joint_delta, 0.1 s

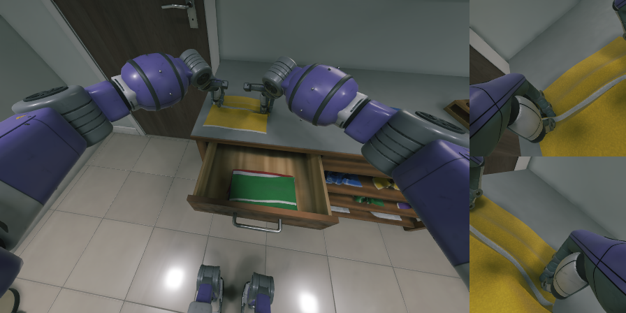R joints 102 15 -78 66 41 -64 55, 687 -31 814, 1 0 -100, 100 2 1, 0, tips 13 43 122, 19 50 125, 4 50 124, -13 47 122. L joints 102 31 -77 70 50 -56 40, 695 150 814, 1 0 -100, -100 10 -1, 0, tips 17 -46 121, 22 -59 125, 4 -59 124, -13 -55 122. Torso joints 359. Base. Head 8 56. Camera 176 10 1226, 55 8 -83, 14 -99 0

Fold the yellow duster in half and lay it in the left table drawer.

R499500499497499501499501t506527486i500483491m500494497r500500500 L499499499498501500499500t502481490i498517493m501508497r500501500 B500500500 E500499
